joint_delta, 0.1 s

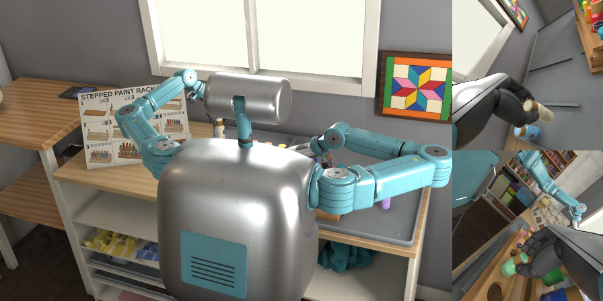R joints 96 47 -85 129 94 -43 -13, 388 -26 130, 1 23 -97, 0 97 23, 28, tips 15 24 125, 24 67 126, 6 67 126. L joints 101 58 -78 77 106 -68 -34, 616 334 154, 0 1 -100, -64 77 1, 21, tips 16 -29 124, 24 -65 125, 6 -65 125. Torso joints 179. Base. Camera -887 -479 1082, 75 40 -53, 41 -91 -10

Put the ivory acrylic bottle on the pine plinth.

R513524522504548478474511t500494500i500506500m500506500 L540544498637477487611485t501491498i499505499m500505498 B500500500
